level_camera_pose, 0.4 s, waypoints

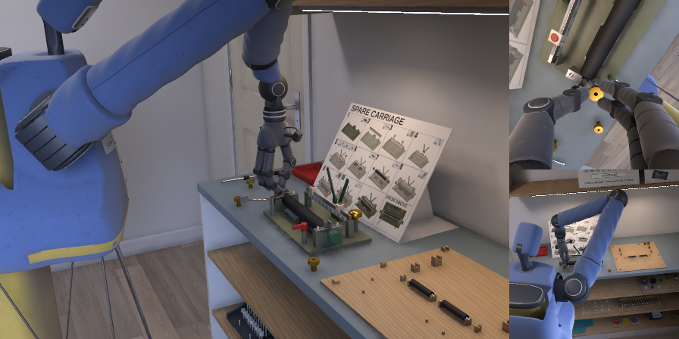R 38 502 1462, 0 100 1, -69 1 -72, 14, tips 0 -19 176, 15 18 178, -15 17 178. Base. Camera 597, -1 30 95, 100 5 0
R509626616500600501431501428014t500500500i500500500m500500500 B500500500

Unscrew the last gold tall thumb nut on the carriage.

R509626616500600500505500400000t500505498i500496499m500495499
